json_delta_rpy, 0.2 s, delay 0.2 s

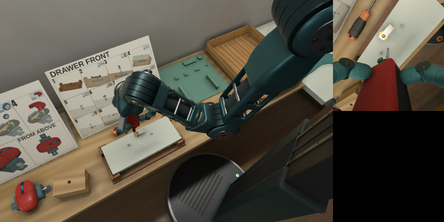R 371 153 223, 1 3 -100, -95 32 0, 41, tips 0 -33 140, 21 12 136, -26 15 138. Base. Camera 103 384 831, 28 -45 -85, -82 -57 3

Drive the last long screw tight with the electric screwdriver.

{"arm": {"position": {"x": 1.4, "y": 1.7, "z": -1.3}, "grip": 0.18, "index": {"index_x": 0.9, "index_y": -1.1, "index_z": -0.7}}}
